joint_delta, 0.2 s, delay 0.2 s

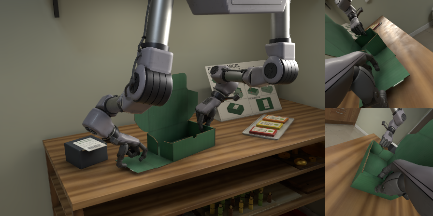R joints -17 -7 103 36 -83 -90, 269 -113 56, 2 8 -100, 11 99 8, 0, tips 14 48 124, 22 67 124, 5 45 63, -12 43 56, -28 40 51. L joints -19 18 92 63 -72 -96, 237 254 10, 1 -10 -99, -12 99 -10, 32, tips 15 -13 110, 24 -77 110, 5 -43 75, -11 -40 66, -27 -38 60. Torso joints 610. Base. Camera -748 745 525, 81 -52 -27, -54 -84 -3

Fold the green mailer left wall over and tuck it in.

R501500494501503499500t503512496i499495499m500500500r500500500l500500500 L474495583483479556485t500494497i500500500m500500500r500500500l500500500 B500500500
